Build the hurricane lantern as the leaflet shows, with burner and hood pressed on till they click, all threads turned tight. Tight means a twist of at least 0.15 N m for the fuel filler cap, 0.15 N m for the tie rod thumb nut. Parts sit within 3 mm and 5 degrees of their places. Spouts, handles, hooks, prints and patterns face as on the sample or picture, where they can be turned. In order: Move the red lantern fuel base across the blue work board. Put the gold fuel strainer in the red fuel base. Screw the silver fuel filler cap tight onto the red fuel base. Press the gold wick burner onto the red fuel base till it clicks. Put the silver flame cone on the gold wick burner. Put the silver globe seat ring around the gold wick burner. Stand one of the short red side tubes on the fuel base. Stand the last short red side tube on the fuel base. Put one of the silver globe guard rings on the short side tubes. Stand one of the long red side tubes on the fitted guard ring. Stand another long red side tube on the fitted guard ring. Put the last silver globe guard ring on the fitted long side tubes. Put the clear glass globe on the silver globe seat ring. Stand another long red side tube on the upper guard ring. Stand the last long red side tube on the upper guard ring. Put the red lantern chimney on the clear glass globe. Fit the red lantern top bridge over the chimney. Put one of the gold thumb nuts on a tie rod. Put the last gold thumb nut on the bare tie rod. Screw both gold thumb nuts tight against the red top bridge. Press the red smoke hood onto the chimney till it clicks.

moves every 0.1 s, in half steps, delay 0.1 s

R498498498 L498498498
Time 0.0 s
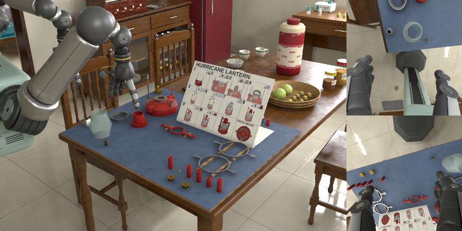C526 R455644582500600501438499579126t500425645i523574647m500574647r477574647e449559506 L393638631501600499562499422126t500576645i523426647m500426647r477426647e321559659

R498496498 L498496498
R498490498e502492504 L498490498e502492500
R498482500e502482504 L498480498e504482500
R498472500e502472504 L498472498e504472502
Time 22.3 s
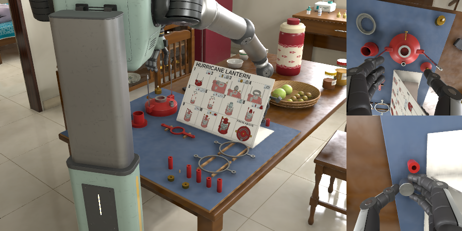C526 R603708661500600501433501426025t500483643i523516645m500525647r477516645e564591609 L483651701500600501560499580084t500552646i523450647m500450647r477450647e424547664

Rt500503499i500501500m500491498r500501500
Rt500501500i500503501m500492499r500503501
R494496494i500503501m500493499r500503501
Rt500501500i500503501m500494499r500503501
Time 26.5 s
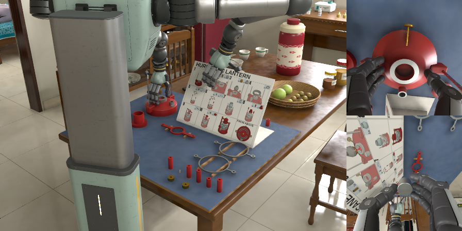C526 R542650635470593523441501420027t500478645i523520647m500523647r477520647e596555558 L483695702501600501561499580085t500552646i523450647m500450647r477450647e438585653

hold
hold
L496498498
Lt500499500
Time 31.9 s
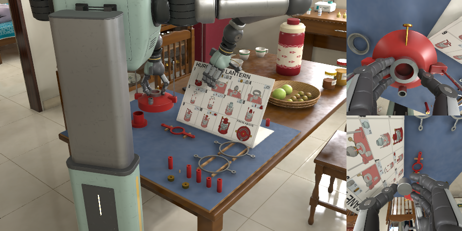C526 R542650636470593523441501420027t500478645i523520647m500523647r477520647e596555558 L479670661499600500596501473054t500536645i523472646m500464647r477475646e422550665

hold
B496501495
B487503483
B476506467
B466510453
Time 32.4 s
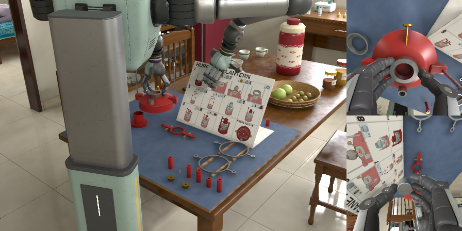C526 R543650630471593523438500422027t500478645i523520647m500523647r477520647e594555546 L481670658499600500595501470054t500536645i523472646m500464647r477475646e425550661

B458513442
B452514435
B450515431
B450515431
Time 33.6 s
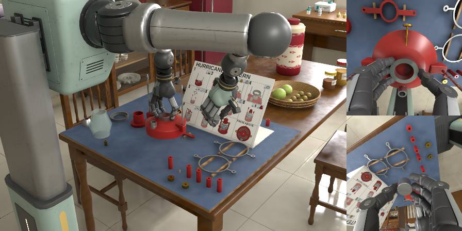C526 R538650550483593534411501454027t500478645i523520647m500523647r477520647e553555457 L492670600499600501575501434054t500536645i523472646m500464647r477475646e443551628

hold
hold
hold
hold
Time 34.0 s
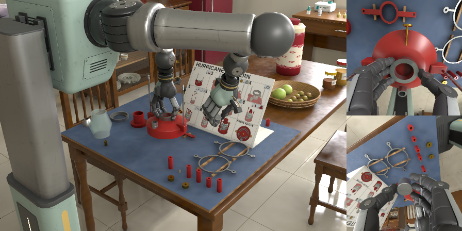C526 R538650550483593534411501454027t500478645i523520647m500523647r477520647e553555456 L492670600499600501575501434054t500536645i523472646m500464647r477475646e443550628

hold
hold
hold
L496516500
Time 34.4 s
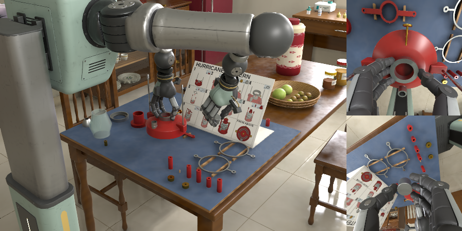C526 R538650550483593534411500454027t500478645i523520647m500523647r477520647e553555456 L493670600499600501575501434054t500536645i523472646m500464647r477475646e443550628

L496538502
L494560504
L496574506e506566492
L498572504e494582498
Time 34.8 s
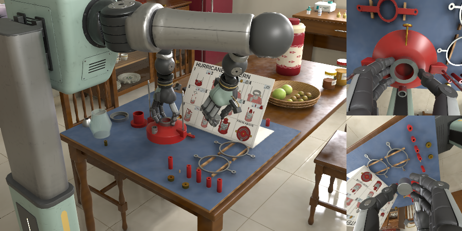C526 R538650550483593534411501454027t500478645i523520647m500523647r477520647e553555456 L492680601499600501575501434054t500536645i523472646m500464647r477475646e445561627

L496562504502500498500e490582498
L496548502e486568498
L496532500e490552496
L498512500
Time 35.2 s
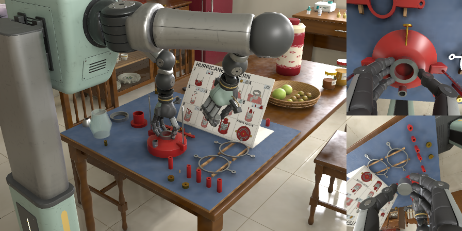C526 R538650550483593534411501454027t500478645i523520647m500523647r477520647e553555456 L492694602499600502575502434054t500536645i523472646m500464647r477475646e442576627

hold
hold
L496500500t500487498i500505499m500513498r500503499
Lt500496500i500502500m500504500r500501500
Lt500501500i500499500m500499500r500499500
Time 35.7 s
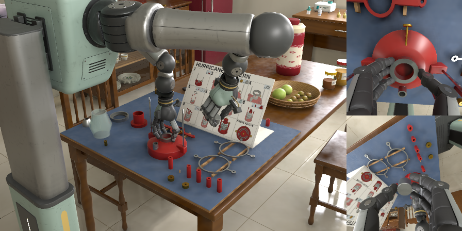C526 R538650550483593534411501454027t500478645i523520647m500523647r477520647e553555456 L492695602500600502575501434054t500536645i523472646m500464647r477474646e441576627

hold
Li500499500m500499500r500499500
Lt500501500i500499500m500499500r500499500
Lt500503500i500497500m500497500r500497500
Lt500507500i500490500m500493500r500490500
Lt500512500i500486500m500490499r500483500
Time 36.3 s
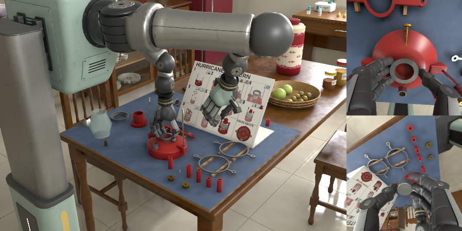C526 R538650550483593534411501454027t500478645i523520647m500523647r477520647e553555456 L492695602500600502575501434060t500539645i523469646m500461647r477471646e441576627

Lt500517499i500485500m500488499r500483500
Lt500511500r500488500
Lt500504500m500496500
Lt500498500m500501500
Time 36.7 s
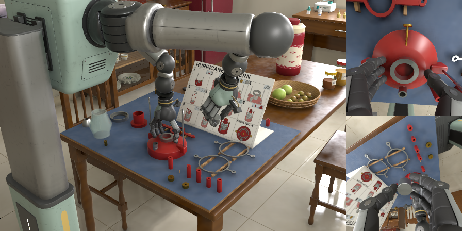C526 R538650550483593534411501454027t500478645i523520647m500523647r477520647e553555456 L492695602500600502575501434085t500553645i523453646m500450646r477454646e441576627

hold
Lm500502500
hold
L498494498500498500500m500501500
L494480496500496500500
L486466494500494500500
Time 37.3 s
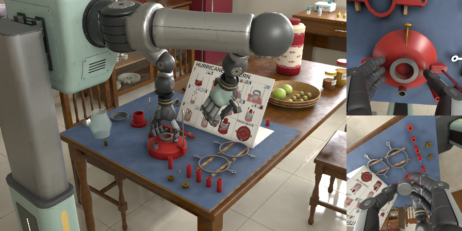C526 R538650550483593534411501454027t500478645i523520647m500523647r477520647e553555456 L492695602499600502576502435081t500550644i523452646m500451646r477453646e441576627

L474458485500486500500
L466458481500482500500
L470478483498486500500
L480498490500490500500
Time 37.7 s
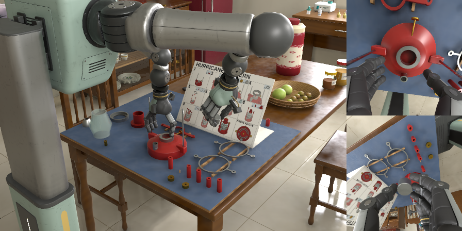C526 R538650550483593534411501454027t500478645i523520647m500523647r477520647e553555456 L487686599499600502582501442081t500550644i523452646m500451646r477453646e438572631

L490504494
L496502498
hold
hold
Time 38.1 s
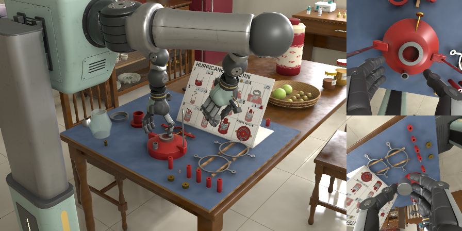C526 R538650550483593534411500454027t500478645i523520647m500523647r477520647e553555456 L485687598499600502584502445081t500550644i523452646m500451646r477453646e437573632

Lr500499500
Lt500503501i500492501m500497501r500491501
Lt500512503i500476499m500488502r500473498
Lt500520502i500464494m500480501r500461492
Lt500519500i500458484m500480499r500461487
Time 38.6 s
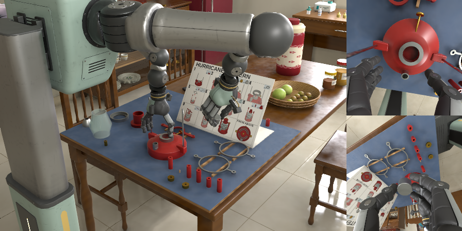C526 R538650550483593534411501454027t500478645i523520647m500523647r477520647e553555456 L485687598499600502584502445104t500561647i523430646m500439648r477428645e437573632

Lt500512499i500473487m500487498r500474487
Lt500509498i500484490r500486491
Lr500491493
Li500495497
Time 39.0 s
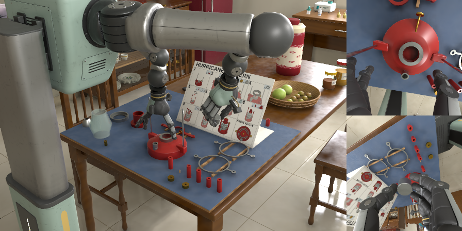C526 R538650550483593534411501454027t500478645i523520647m500523647r477520647e553555456 L485687598499600502583502445126t500573646i523402633m500427646r477402633e437573632

L498496500t500499499i500496497m500502500
L498482500t500494500m500506500
L496466500t500491500m500509500
L494454500500498500500t500490500m500510500
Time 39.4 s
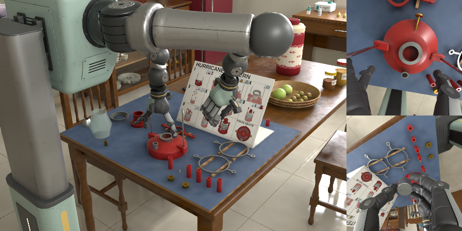C526 R538650550483593534411501454027t500478645i523520647m500523647r477520647e553555456 L485684598499600502583502445119t500570645i523398630m500433647r477397629e437570633

L494446500t500490500m500510500
L490442502498496500500t500492500m500510500
L484442504498490500500t500493499m500511500
L468458507500478500500t500494499m500511500
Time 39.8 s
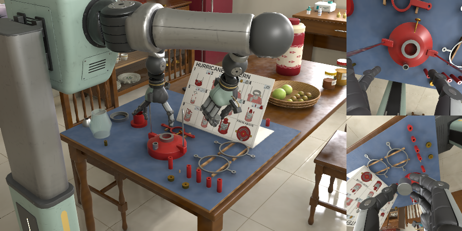C526 R538650550483593534411501454027t500478645i523520647m500523647r477520647e553555456 L483671598499600501586501449096t500560645i523398629m500446647r477397629e434563636

L450478511500468500500t500494499m500512500
L440498515500460500500t500493500m500512500
L436512517500458500500t500492500m500512500
L432524517500456500500t500491500m500511500
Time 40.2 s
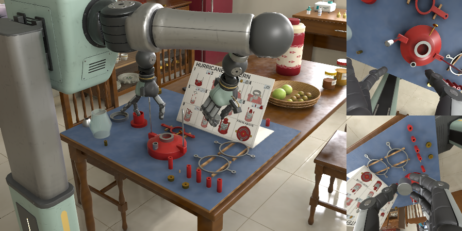C526 R538650550483593534411501454027t500478645i523520647m500523647r477520647e553555456 L473670601499600501596501471078t500554645i523398629m500458647r477397629e426563641

L430532517500454500500t500491500m500511500
L430534517500452498500t500491500m500512500e440524521
L430532517500452498500t500491500m500505500
L430532517500454500500t500491500m500505500
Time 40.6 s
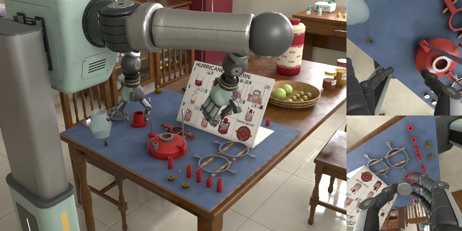C526 R538650550483593534411501454027t500478645i523520647m500523647r477520647e553555456 L459677605500600501600500507055t500544645i523398629m500471647r477397629e413568646

L430534517500454500500t500490500m500504500
L432532517500454500500t500489500
L434532517500456500500t500488500
L432532517500456500500t500491498i500502501m500515495r500501501
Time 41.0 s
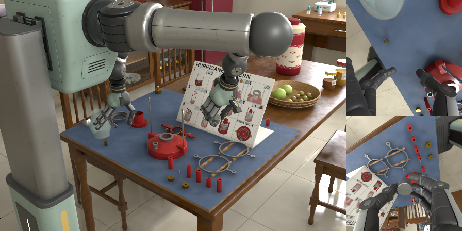C526 R538650550483593534411501454027t500478645i523520647m500523647r477520647e553555456 L444684609500600500591500542040t500533645i523398629m500476647r477397629e398574649

L438528515500458498500t500499500i500500499m500501500r500501500
L444526513500464498500t500499500i500499499m500497501
L454522511500470500500t500498501r500499499
L464518509500476500500r500498498e470504497
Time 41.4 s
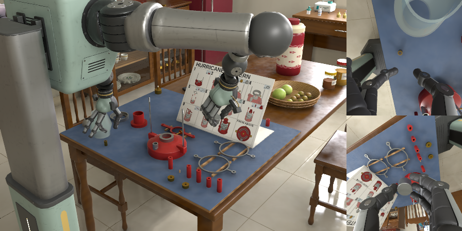C526 R538650550483593534411501454027t500478645i523520647m500523647r477520647e553555456 L431691612501600500575499567032t500528645i523398629m500478646r477401632e382577650

L474518507500482500500t500498500
L484518504500488500500r500496496
L488518502r500496496
L492510500500498500500
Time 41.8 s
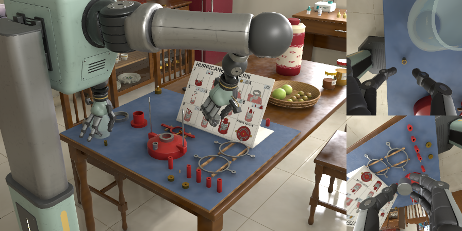C526 R538650550483593534411501454027t500478645i523520647m500523647r477520647e553555456 L426695614500600500566500576032t500526645i523397629m500476647r477401632e377579649

hold
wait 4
L500500500
hold
hold
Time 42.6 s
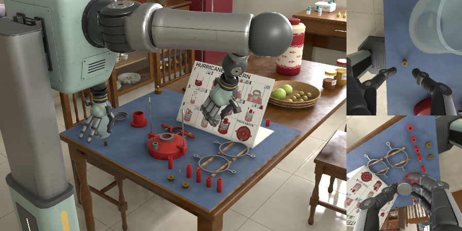C526 R538650550483593534411501454027t500478645i523520647m500523647r477520647e553555456 L426696614500600500565500576032t500526645i523397629m500476647r477401632e376580649

hold
L498522498
L498544498
L498546498
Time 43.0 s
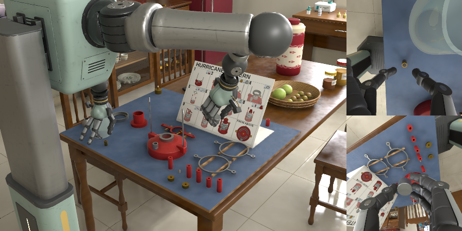C526 R538650550483593534411501454027t500478645i523520647m500523647r477520647e553555456 L426701614500600500565500576032t500526645i523397629m500476647r477401632e377583648

L498534498502500498500
L498518498
hold
hold
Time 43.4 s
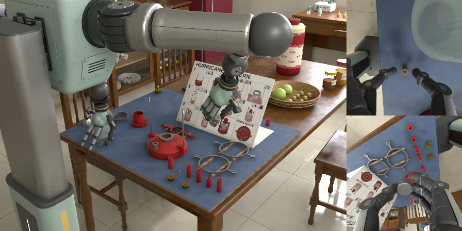C526 R538650550483593534411501454027t500478645i523520647m500523647r477520647e553555456 L426706614501600501565499576032t500526645i523397629m500476647r477401632e378585647

hold
Lt500497500m500504500r500496497
Lt500493500m500507500
Lt500490500m500510500
Lt500491500m500504500
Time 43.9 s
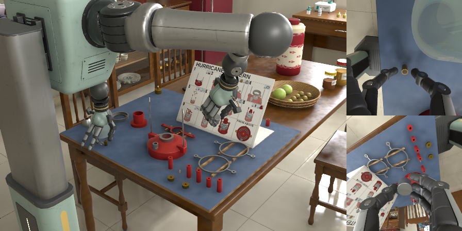C526 R538650550483593534411501454027t500478645i523520647m500523647r477520647e553555456 L426706614501600501565499576024t500522645i523397629m500481647r477398630e378585647

Lt500496499i500502501m500506498r500501500
Lt500499500i500500501m500502500r500500499
Lt500497500m500504500r500499499
Lt500499500m500501500
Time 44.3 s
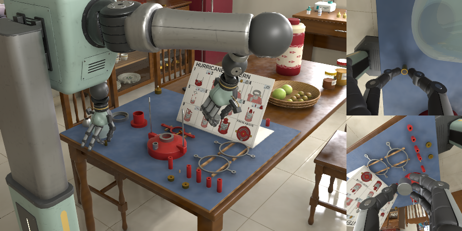C526 R538650550483593534411501454027t500478645i523520647m500523647r477520647e553555456 L426706614501600501565499576013t500517645i523398629m500486646r477399630e378585647

Lt500495498i500503503m500507497r500501501
Lt500494498i500506505m500508497r500506505
Lt500496499i500506505m500505498r500506505
Lt500496499i500506505m500506498r500506505
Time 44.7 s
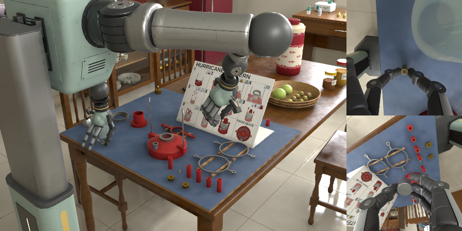C526 R538650550483593534411501454027t500478645i523520647m500523647r477520647e553555456 L426706614501600501565499576010t500515644i523401633m500487646r477401631e378585647

Li500506505r500506505
Lt500495499i500507505r500507505
Lt500495498i500504503r500507504
L500490500500498500500m500507497r500507504
